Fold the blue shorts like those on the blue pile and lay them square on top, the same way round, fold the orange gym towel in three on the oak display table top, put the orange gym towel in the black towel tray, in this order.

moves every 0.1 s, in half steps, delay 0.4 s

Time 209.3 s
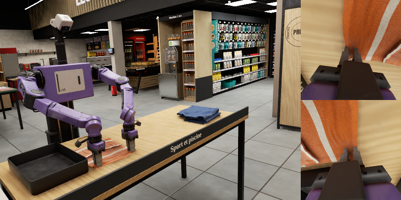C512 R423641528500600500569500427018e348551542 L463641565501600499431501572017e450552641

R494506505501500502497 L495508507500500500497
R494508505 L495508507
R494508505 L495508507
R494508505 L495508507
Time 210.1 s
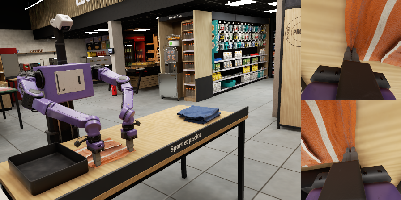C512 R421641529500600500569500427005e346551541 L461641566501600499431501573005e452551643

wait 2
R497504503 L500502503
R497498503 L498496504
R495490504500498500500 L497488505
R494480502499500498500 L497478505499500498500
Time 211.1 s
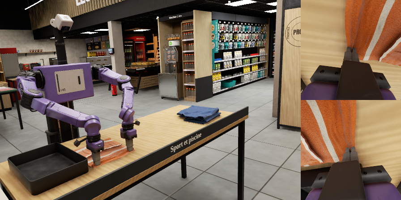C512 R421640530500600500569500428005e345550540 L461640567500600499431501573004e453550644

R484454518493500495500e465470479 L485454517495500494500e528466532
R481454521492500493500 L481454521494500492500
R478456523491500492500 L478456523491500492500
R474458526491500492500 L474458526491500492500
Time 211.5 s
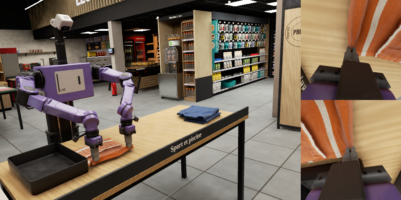C512 R419634531502600498569497428005e342546538 L460634569502600498431503573004e456546646

R474462528491500492500 L473464527491500492500
R473468530491500492500 L473468530491500492500
R473472530490500490500 L473472530490500490500
R471476531490500490500e460486488 L471476531490500490500e515476534
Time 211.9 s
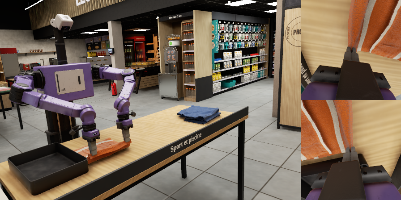C512 R416627534506600493569491428005e336541534 L457626572506600494432509572004e461540651

R469478532490500490500 L471478531488500489500e515480532
R469480532490500490500 L469480532488500489500e513482533
R469484532488500489500 L468482533488500489500
R468486533488500489500 L468486533488500489500
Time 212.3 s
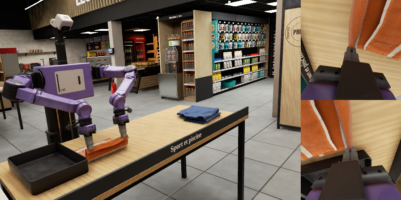C512 R412622538511599488568484429005e330536532 L452621576511599489432516572004e464534657

R466492535488500489500 L468490533488500489500
R466494535488500489500 L468496533488500489500
R468500533488500489500 L468500533488500489500
R468506533488500489500 L469506535488500489500e504502512
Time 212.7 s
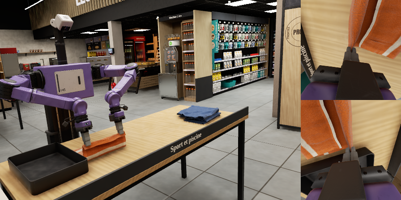C512 R407618544517597482567475430005e324534530 L447618581517597482433524570004e466531662

R468510533488500489500e480510498 L469510535488500489500e506510513
R468514533488500489500e482520499 L469514535488500489500
R468516533488500489500 L468516533487500487500
R469518532488500489500 L469516532487500487500
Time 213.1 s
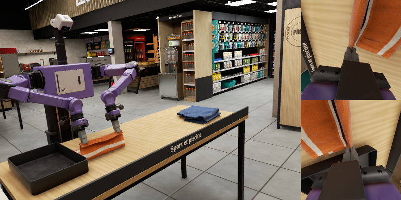C512 R402618549523594476565467432005e320533530 L442617586522595476435533569004e467529665

R469520532490500490500 L471520531488500489500
R471524531490500490500 L471524531490500490500
R473528530490500490500 L473528530490500490500
R474532528490500490500 L473532527490500490500
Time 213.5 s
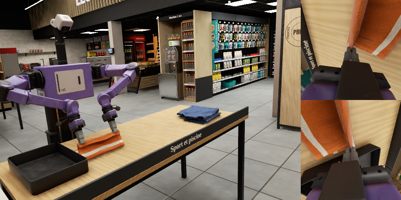C512 R397620554529591470563458434005e317535529 L437619592528591470437541566004e468531667

R474536526490500490500 L474536526490500490500
R476538524491500492500 L476538524490500490500
R479538522492500493500 L479536522491500492500e496538495
R482534519493500495500e503534507 L482534519492500493500e495536494
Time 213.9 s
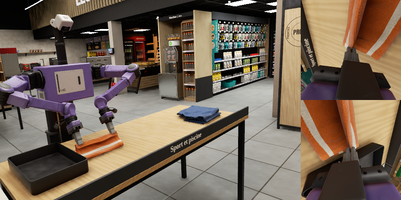C512 R393624559534587465560451437005e316539530 L433623597533588465440548564004e468533666

R484530515495500497500 L485530517495500494500e495534497
R487528513495500497500 L488528514496500495500
R491522508 L492522509
R494516505 L495518507
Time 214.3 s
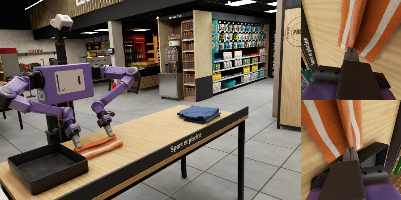C512 R389629563538584461558446439005e317544530 L429629600537584461442554561004e467539664

R497510503 L497510503499500498500
hold
R498502501
hold
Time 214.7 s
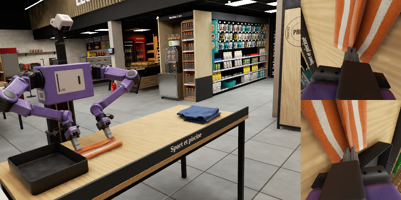C512 R387634565539582459557443441005e317548531 L427633603539583459443556560004e466543664

hold
R500500500501500502510 L501500502501500502511
R500500500505500503520 L503500500504500505521
R502500499509500508500 L503500500510500510500
R502498499516500513510 L502500499514500514510
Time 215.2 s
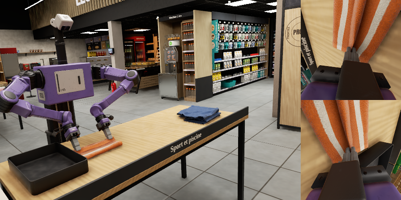C512 R387635565539582459557443441005e317549532 L427634603539582459443557560004e466545663

R503498497518500516500 L500500497518500516500
R502498499522500521509 L502498496521500519509
R502500499523500522500 L502500499522500521500
R500500500523500522500 L502500499523500522500
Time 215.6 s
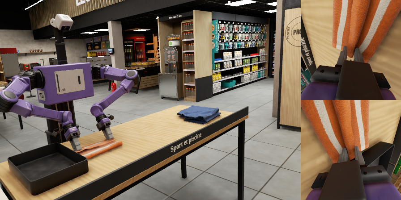C512 R387635565538584460558445440025e317548531 L427635603538584461442554561025e466544663

R501500502525500521500e503482497 L498502501523500522500e504484505
R501500502525500521500 L500500500523500522500
R500500503525500521500 L496502501523500522500
R498502504523500522500 L497502503523500522500
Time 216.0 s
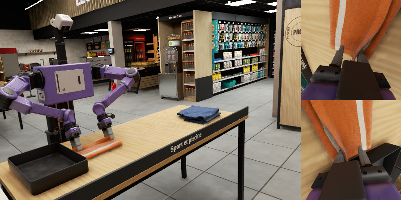C512 R387635565529591470563458434044e318544531 L427634603529591470438542566044e467540664

R497504505522500521500 L494504502522500524500
R495504507522500521500 L494504505522500524500
R493504508522500521500 L493504508522498521500
R493502508521500519500 L493502508519500518500e499508498
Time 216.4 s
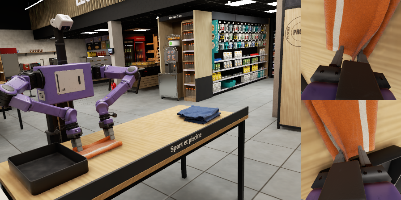C512 R387635565517597482567475430044e319541530 L427635603518597482434525570044e467537664

R490502510517500515500 L490502510516500513500
R487502513512500511500e497506500 L489502512510500510500
R484502515508500507500 L485502517509500508500
R481502518507500505500 L482502519
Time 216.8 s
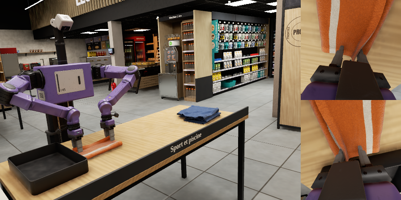C512 R386635566506600494569492428044e321540530 L426636603505600494431508572044e467536663

R481500521507500505500 L479500522507500505500
R479500522505500506500 L478500523505500506500
R479500522505500506500 L479500522505500506500
R479500522504500505500 L480500523505500506500
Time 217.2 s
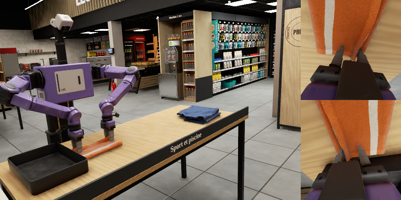C512 R384636567498600502569502428044e321540530 L425636605499600502431498572044e467537663

R479500522 L481500521
R479500522 L481500521
R481498521 L479498522
R481498521 L481498521e502502506
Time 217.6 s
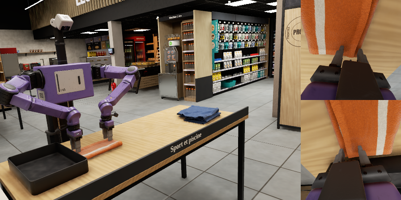C512 R381636571496600505569507428044e321540530 L422636609495600505431493572044e467537664

R484496518 L482496519e501502504
R485496517 L485496517e501502504
R487492513499500498500 L487492513499500498500e502498506
R490488510497500497500e488496497 L490488510497500497500
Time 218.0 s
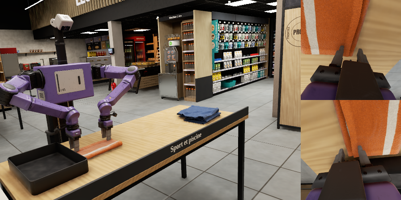C512 R378636574494600506569508428044e320540530 L418636612494600506431491572044e467537664

R492480509e489496499 L492480506496500495500
R495476507496500495500 L495474507496500495500
R495472504495500497500 L495470504496500495500
R497472503495500497500 L497472503496500495500
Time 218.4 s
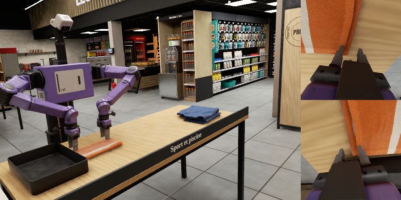C512 R376635577495600506569508428044e319540530 L416635615494600506431491572044e467537665

R502472499495500497500 L502474499496500495500
R505472493 L506474495
R511474488497500497500 L511474488496500498500
R515474483497500497500 L515474483496500498500
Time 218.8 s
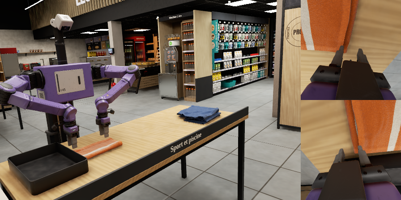C512 R374632578497600504569505428044e317538530 L415632616496600504431495572044e468535666

R519478482 L518476481
R519480479497500497500 L519480479497500497500
R516484482 L516484482
R513488487 L514490486
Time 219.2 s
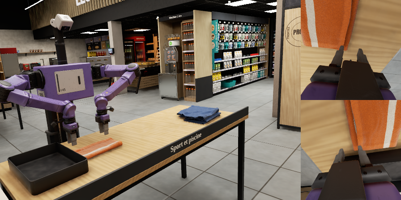C512 R375627577499600502569502428044e317536529 L415627615498600502431497572044e468532666

R508494491
Re497504500 L505496496
L502498499
hold
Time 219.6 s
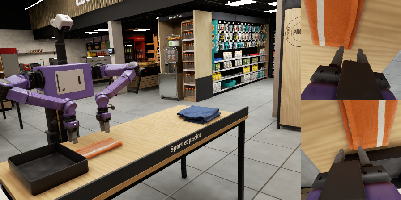C512 R378624574500600500569500428044e316533529 L418624612500600500431500572044e468529667

hold
hold
hold
hold
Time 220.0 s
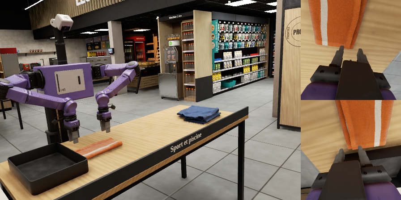C512 R379623573500600500569500428044e316533529 L419623611500600500431500572044e468529667

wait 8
R500502500 L500502500
R500506500500500500503 L502506499500500500503
R502512499 L502512496
R502516499500502500506 L502518496500502500505
R502522496 L502522493e501520494
R502524496498502501503 L503526495500502500503
R502526496498502501500 L503526495
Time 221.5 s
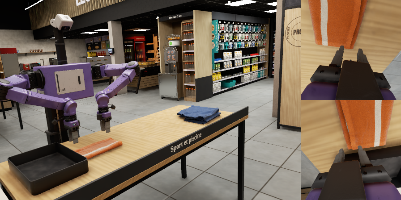C512 R379624573500600500569500428044e316534529 L419623611500600500431500572045e468529667

R503528497498502501503 L502528496
R502528499 L502528496499502498500
R502530499500502500500 L500530497
R500530500e504520502 L502530499
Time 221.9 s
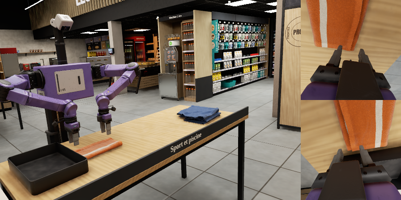C512 R379627573500600500568500427053e317535529 L420627610500600500432500573053e468531666

R500530500e501522502 L502530499500500500503
R500528500 L500528500
R500526500 L500526500
R500522500 L500522500
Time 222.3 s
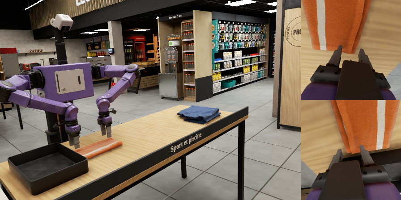C512 R380631572500600499568500426056e319537530 L420631609500600500432500574053e467534664

R500516500 L500516500
L500510500
hold
hold
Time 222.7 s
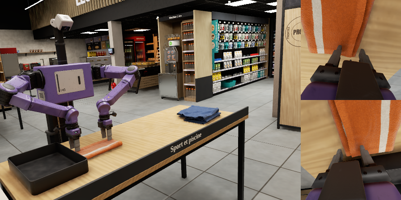C512 R380636572500600500568500426056e320540530 L420636609500600500432500574056e467537663

hold
hold
hold
hold
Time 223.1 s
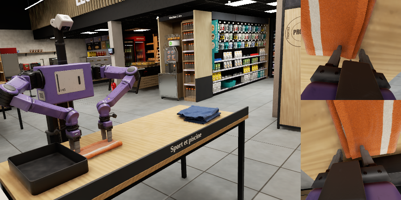C512 R380638572500600500568500426056e320541530 L420638609500600500432500574056e466538663

R500502500 L500502500
R500504500 L500504500
R500506500
R500508500
R500508500 L500502500
L500504500
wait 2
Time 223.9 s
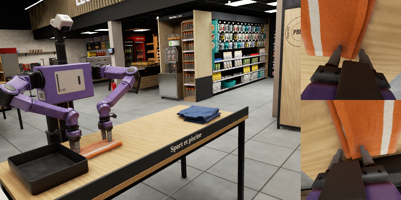C512 R380638572500600500567500426056e320541530 L420638609500600500432500574056e466538663

L500502500500500500497
R500504500 L500504500
hold
hold
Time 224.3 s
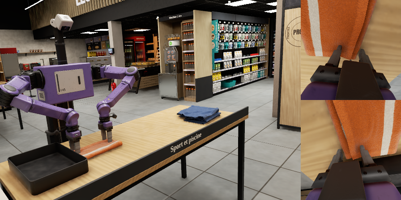C512 R380639572500600499567500426056e321542530 L420639609500600500432500574056e466538662

R500504500
L498504501
hold
R500504500 L498504501501500502503
hold
R500506500 L500504500
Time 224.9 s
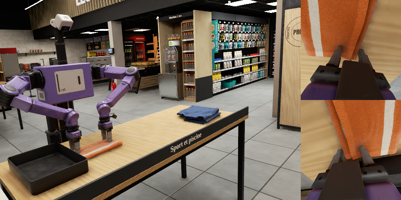C512 R380639572500600499567499426056e321542530 L420639609501600500432501574053e466538662

hold
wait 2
R500504500500500500500 L500504500497500500500
R500506500496500495500 L500506500493500495500
R500508500492500493500 L500508500491500492500
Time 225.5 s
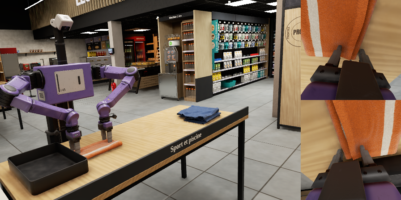C512 R380639572500600499567499426056e321542530 L420639609501600500432501574057e466538662

R500508500490500490500 L500508500490500490500
R500506500491500492495 L502506499491500492495
R502504499 L503504497493500495500
R503502497497500497494 L503502497497500497489
R503502497 L505502496
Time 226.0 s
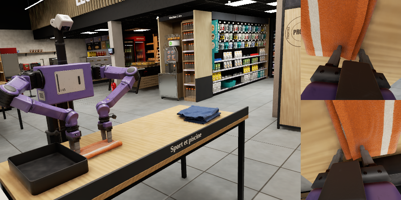C512 R380640572503600496567495426056e320542530 L420640609504600496432505573057e466539662

R503504495500500500493 L505502496500500500484
L505502493
R503504495501500502495 L505502493500500500490
R505504493 L503504495501500502494
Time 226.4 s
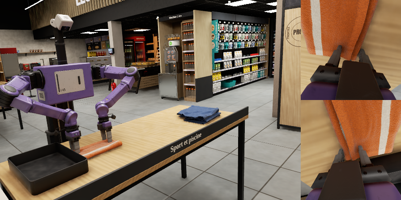C512 R380640572506600492567490426046e320542531 L420640609507599493433510573056e466539662

R505504493501500502495 L505504493501500502490
R505504493500500500500 L505504493501500502490
R505504493500500500495 L506504495500500500490
R505504493 L506504495
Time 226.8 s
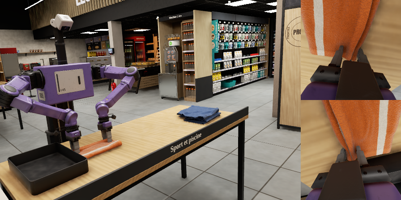C512 R380640571507599492567490427035e320542531 L421640608507599492433511573046e466538662

R505504493501500502494 L506504495500500500492
R505504493 L506506495
R505504493501500502494 L506506495501500502494
R507506492500500500500 L506506495
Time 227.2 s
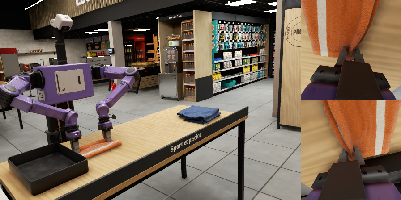C512 R381640571507599492567490427025e321542531 L422640608507599492433510573027e466538662

R507506492500500500494 L507506497500500500494
R507504492 L507506497
R505504491500500500494 L509506495500500500494
R505504491 L509506495
